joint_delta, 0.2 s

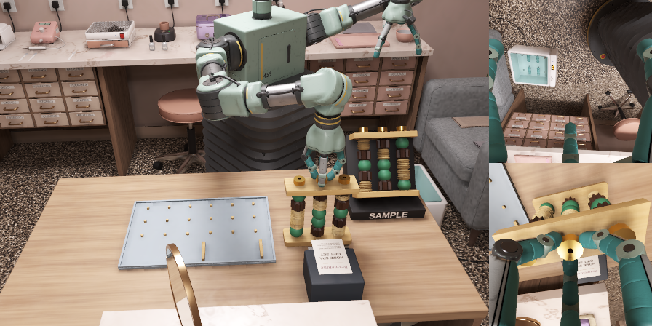R joints 95 38 -80 74 -137 130 159, 584 -279 202, 0 0 -100, 98 18 0, 22, tips 0 -19 146, 16 10 146, -17 10 146. L joints 120 58 -81 118 -115 145 -80, 351 287 339, 0 0 -100, 0 -100 0, 142, tips 0 82 147, 71 -41 147, -71 -41 147. Torso joints 323. Base. Camera 1208 -1007 859, -66 52 -54, 62 78 -2

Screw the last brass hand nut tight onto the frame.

R503499496496503499484485t500504499i494499498m505496498 L500499500499500500500500 B500500500
